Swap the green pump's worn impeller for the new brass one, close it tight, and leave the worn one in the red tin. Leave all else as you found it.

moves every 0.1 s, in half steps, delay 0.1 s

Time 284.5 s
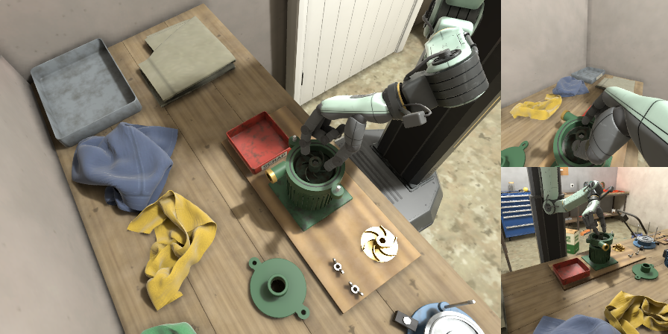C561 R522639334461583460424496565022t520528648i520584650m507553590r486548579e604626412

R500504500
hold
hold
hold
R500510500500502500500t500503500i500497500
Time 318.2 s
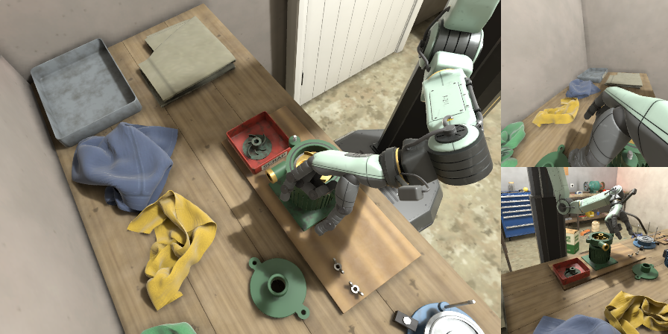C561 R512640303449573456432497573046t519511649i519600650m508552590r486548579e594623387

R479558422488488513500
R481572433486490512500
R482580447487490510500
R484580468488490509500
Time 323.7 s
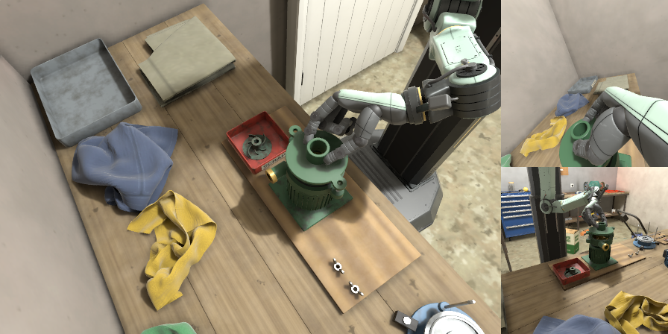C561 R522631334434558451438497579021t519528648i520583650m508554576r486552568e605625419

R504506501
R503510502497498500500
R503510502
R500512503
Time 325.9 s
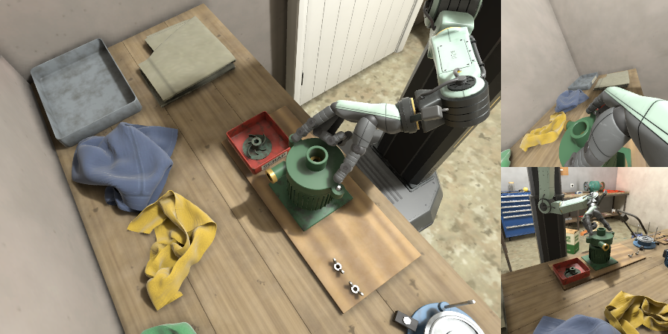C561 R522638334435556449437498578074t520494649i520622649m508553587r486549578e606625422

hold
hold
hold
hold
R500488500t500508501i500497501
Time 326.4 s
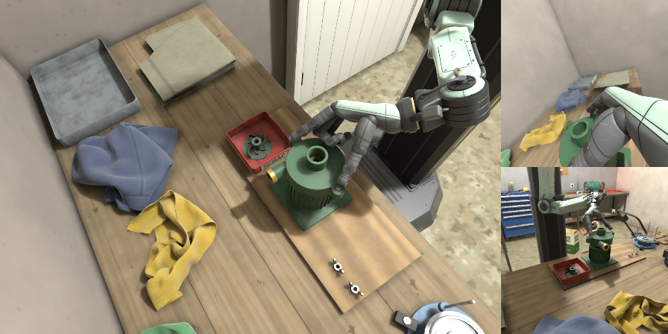C561 R522638334435556449437498578081t520487647i520623649m508552589r486549580e606625422

R500476500t500511501i500493501
R501470496503496500500t500513501i500490501
R504468485506492499500t500511500i500490500
R510474467514482498500t500511500i500491499
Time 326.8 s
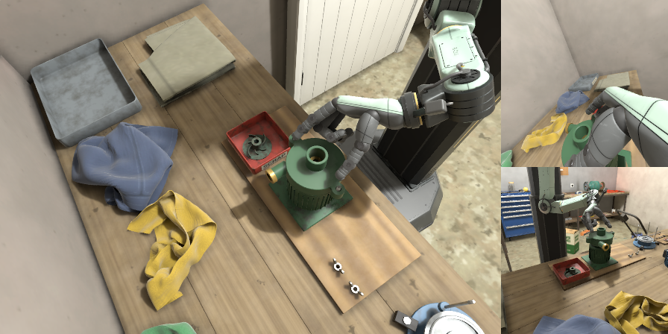C561 R523635334435557449437498578069t520496649i520617650m508552589r486549580e606625421

R514482451521470498500t500510499i500490499
R517490435527462498500t500510494i500490494
R518496426530458497500t500511486i500490489
R518508426530456497500t501510483i501490485
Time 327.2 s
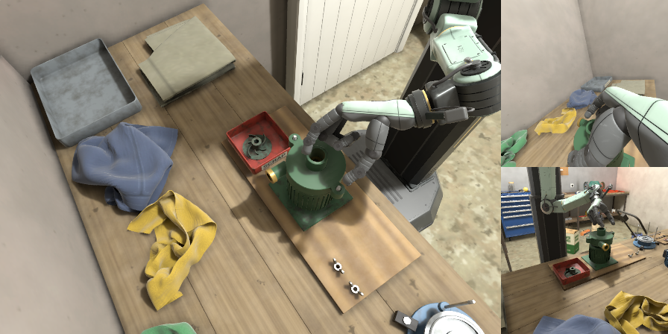C561 R526630323447566446422488562046t520512647i520601648m508552589r486549580e604626416

R516520429530456497500i502491486
R512532434531458496500t502506493i502496492
R510542440531458496500t501506497i501497497
R508552443530456497500t500500499i500501500
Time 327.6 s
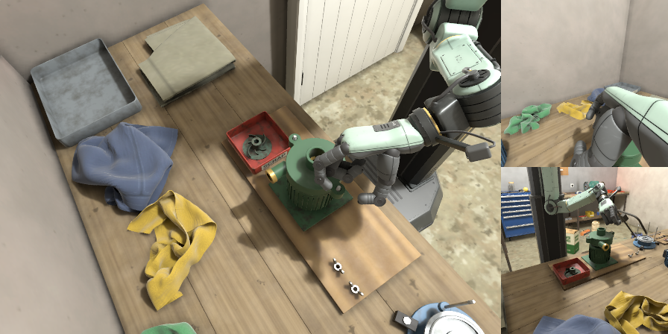C561 R530635308466580450407479530029t522522630i522589631m508552589r486549580e602626409

R504560451530456497500t500507498i501492497m500500498r500500498
R502564454531456496500t500497500i500498500m500500501r500499500
R501568458531458496500t500501500i500498500m500500501
R502568457530458497500r500500501
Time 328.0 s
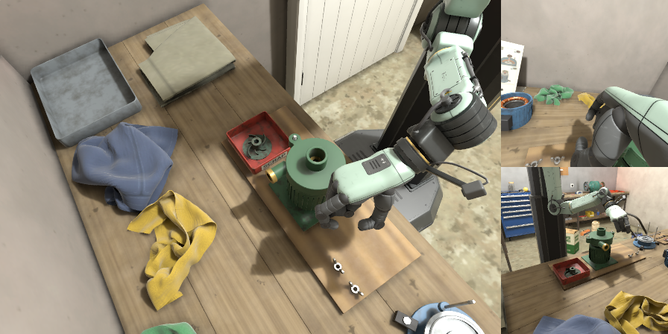C561 R532648297483591462402479493022t522528628i523584629m508552588r486549579e600626403

R504566455530456497500
R504562451531456496500
R505558446529458494500
R508546446526464495500
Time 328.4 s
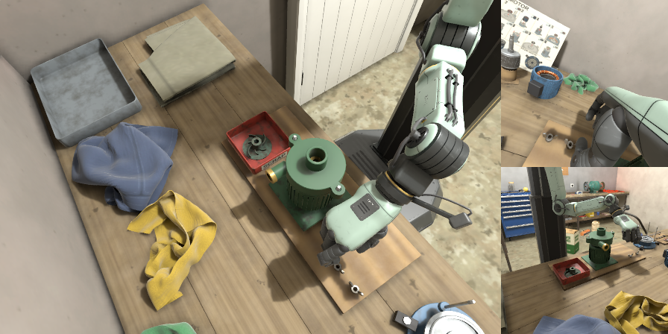C561 R534662287495598481410487457023t522526629i522585630m508552590r486548580e595625393

R510536450522468497500
R510524463517476498500
R508514476511486498500
R503506490
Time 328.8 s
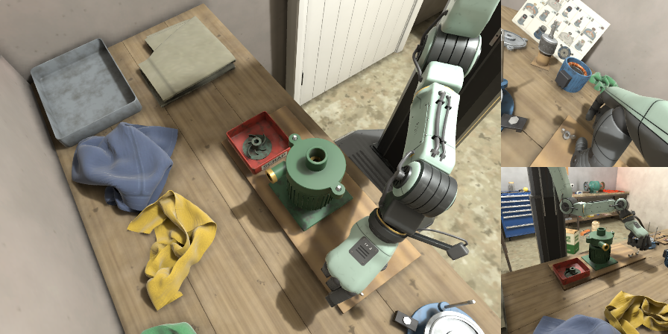C561 R536671277500600498423499436023t522526629i522585630m508552590r486549580e590621380

R501502498500498500500
hold
hold
R503512500500498500500t500502500i500498500
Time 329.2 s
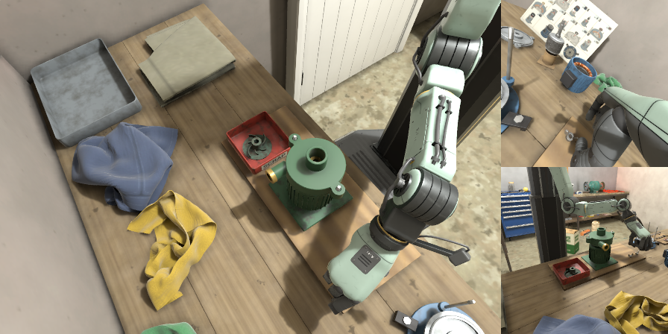C561 R536672276500600500425500434023t522526629i522585630m508552590r486549580e589621378

R508524499500496500500t501505500i501495500
R514534498498496499500
R514538498498496499500t500504500i500495500
R508534499i500495500
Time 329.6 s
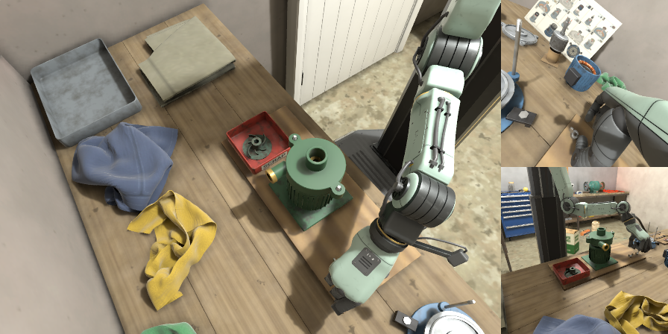C561 R538676276500600500427500432017t522530629i523581630m508552590r486549580e590621379

R503522500i501495500
R500510500t500502500i501495500
Rt500503500i500495500
Rt500504500i500495500
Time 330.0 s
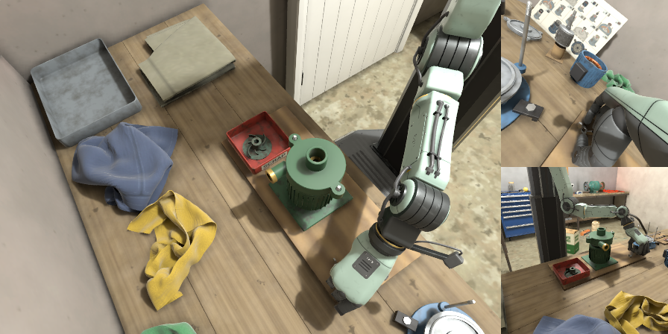C561 R539681275500600500427500431012t522533629i524576630m508552590r486549580e590621379

Rt500504500i500495500
Rt500504499i501495500
Rt500504499i501495500
Rt500503500i501495500
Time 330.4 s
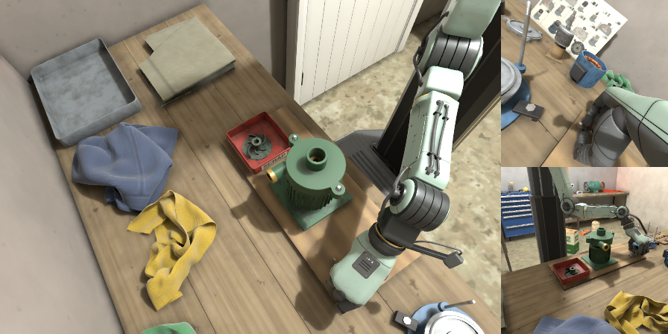C561 R539681275500600500427500431004t522537629i524570631m508552590r486549580e590621379

Rt500499500i500499500
Rt500501499i500498498m500500498r500500498
Rm500500496r500500496
Rt500503499i500497499
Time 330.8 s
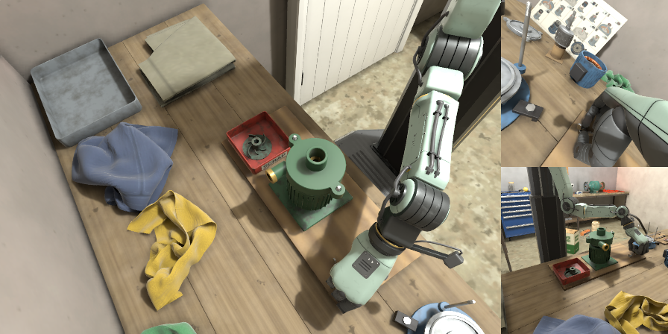C561 R539681275500600500427500431003t522538629i525568631m508552589r486549579e590621379

R500490500m500500496r500500497
R500478503m500500497r500501497
R498462509m500500497
R496448519500498500500
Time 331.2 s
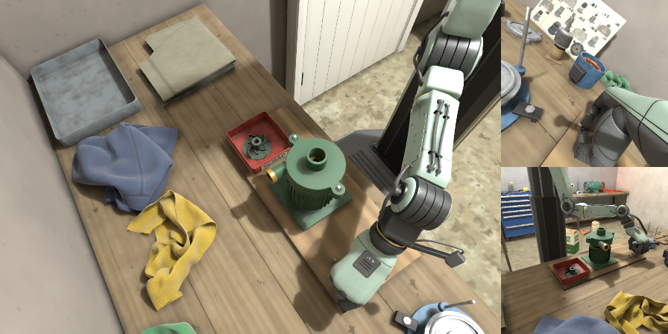C561 R539680275500600500427500431003t522538629i524567631m508552585r486549575e590621380

R491436536500496500500
R488430553
R485428566501498498500
R483426575503496500500
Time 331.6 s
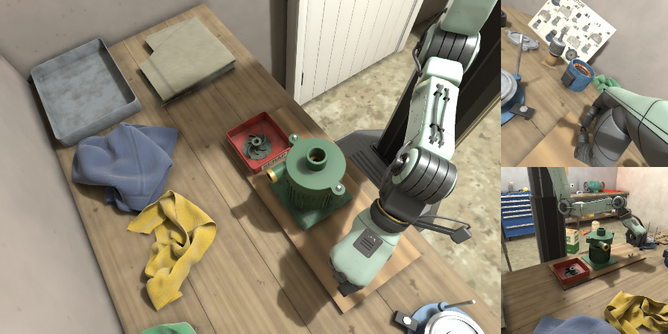C561 R537666283500600499429500430003t522538629i524567631m508552583r486550573e591623385

R483428580502496501500
R483430580502496501500
R484430578
R482432574501498498500
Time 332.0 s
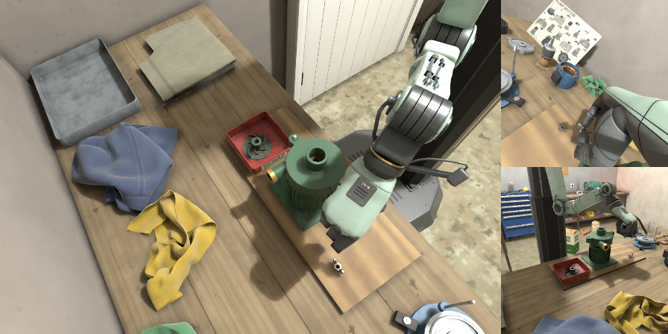C561 R534650300499600499431499428003t522538629i524567631m508552583r486550573e593625394

R485444566501496498500
R488454553
R492468537503498500500
R495480524
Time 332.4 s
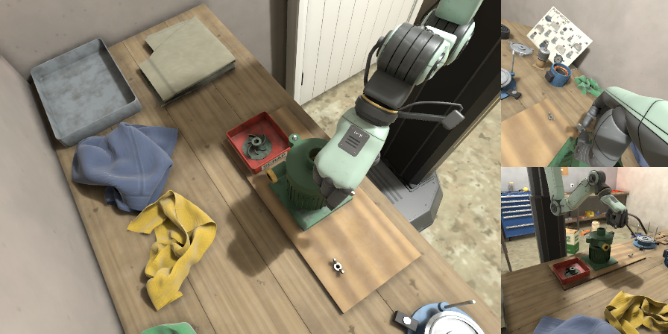C561 R531637314500600499432499426003t522538629i524567631m508552583r486550573e593625398

R497490510
hold
hold
hold
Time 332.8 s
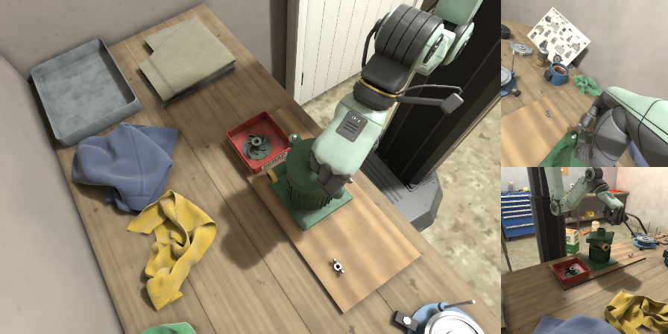C561 R530634318500600500433500426003t522538629i524567631m508552583r486550573e593625398

R499512502
R497524500
R499528502
R500526500
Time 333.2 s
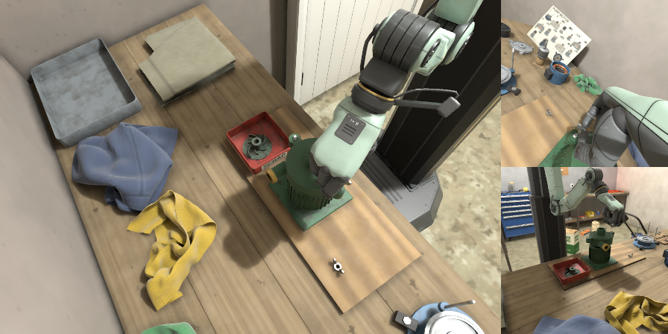C561 R530637318500600500433500426003t522538629i524567631m508552583r486550573e594625398

R500520500
R500512500
R500508500
R500506500500504500500
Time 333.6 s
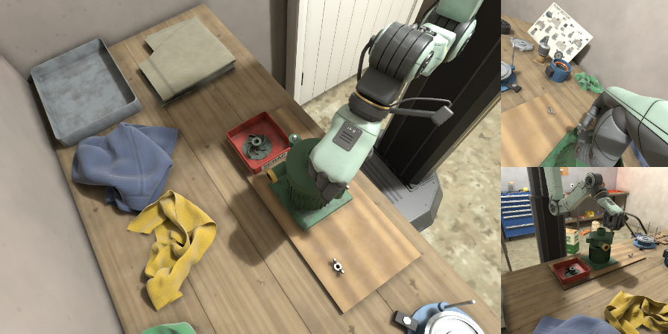C561 R530641318500600500433500426003t522538629i524567631m508552583r486550573e595625400

R500504503500516500500i501496498
R502502504500530500500t500501500
R502502504500536500500
R502500504500536500500
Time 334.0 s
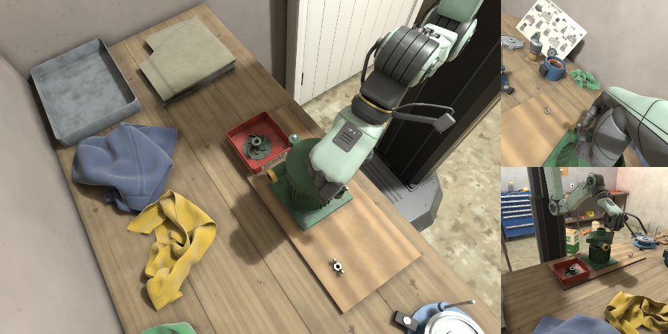C561 R529642318500600500424500435000t522541628i525567631m508552583r486550573e596626400

R503496502502522501500
R503490502
R502490501500502500500
Rt500501500i500498500
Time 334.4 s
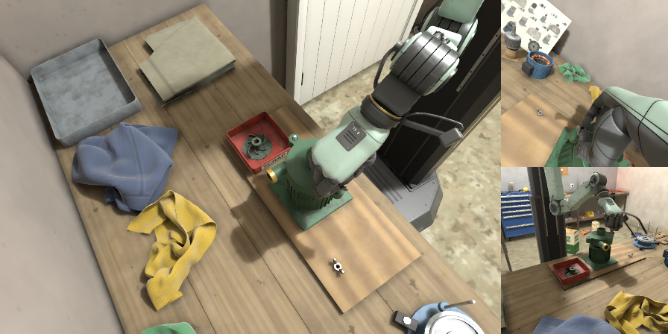C561 R529641318499600500414500448000t522541628i525565630m508552583r486550573e596625399

Rt500500501i499501501m500500503r500499503
Rt500504501i500499501m500500507r500499507
Rt500505501r500499506
Rt500501500i499506500m500500503
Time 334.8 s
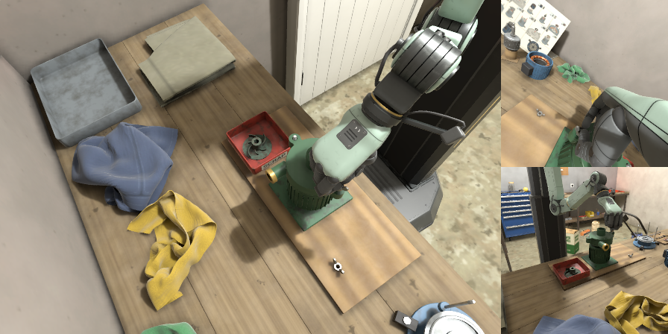C561 R530640318500600500414500449000t522542629i525564630m508552586r487549576e596625399

Rt500495500i498510500m500500501
R500494500t500491500i498513500
R500484500t500489500i498512500
R500472497t500489501i499511500
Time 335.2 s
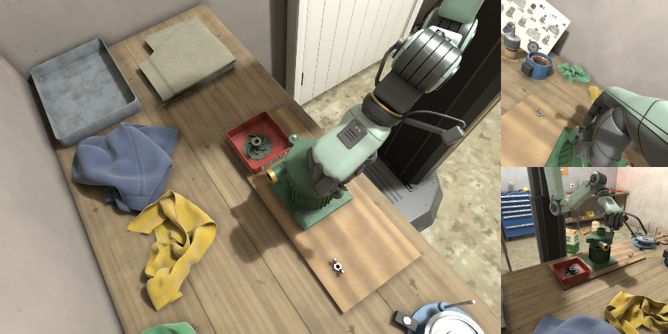C561 R530640318500600500414500449003t522540629i524573631m508552589r487548580e596625399

R499460494t500490500i499509500
R500460483
R499476462500502500500
R499500442500504500500
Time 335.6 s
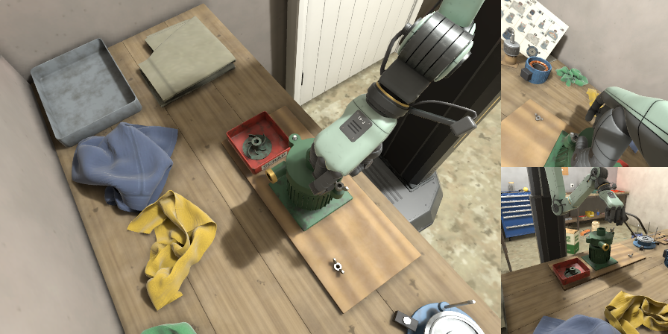C561 R530632316499600500414499449022t522528629i522585631m508552589r487548580e593625394

R500532430
R499558432500504500500
R499580444500504500500
R498594456498504499500
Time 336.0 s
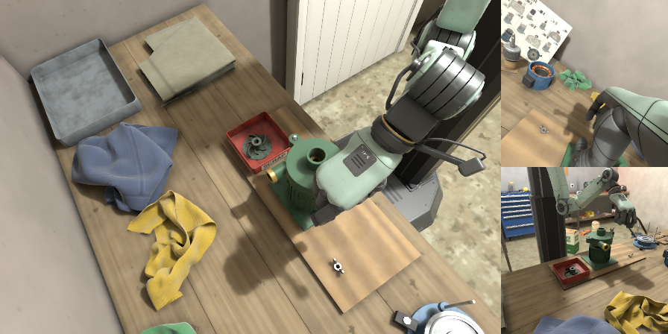C561 R529638302500600501413500451023t522527629i522586631m508552589r487548580e590623386

R501602466498504499500
R500602470497504500500
R499590472
R500574473499502502500
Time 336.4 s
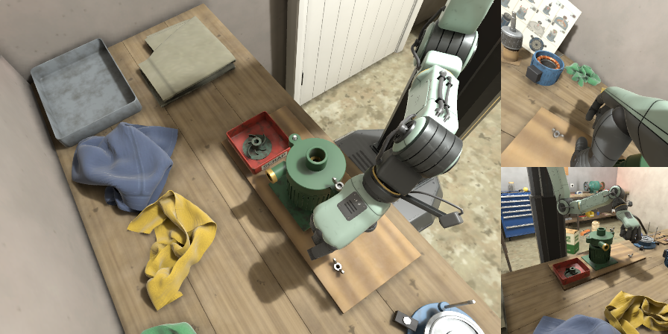C561 R529659293501600501411501454023t522527629i522586631m508552589r487548580e591623386

R501552478
R500530487497502500500
R499512494
hold
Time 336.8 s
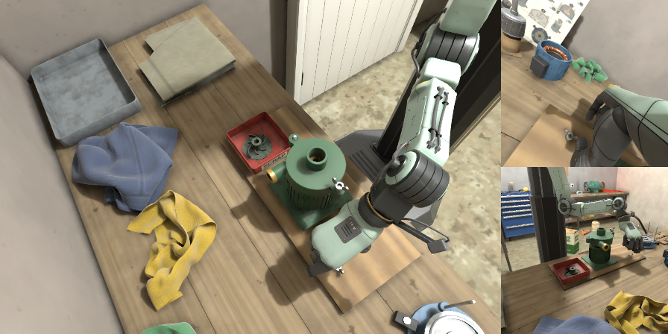C561 R529671289500600500411500455023t522527629i522586631m508552589r487548580e590622384

hold
R503510500500498500500t500501500i500499500
R508524499502496501500t500504500i500496500
R512534497502494501500t500505500i500495500
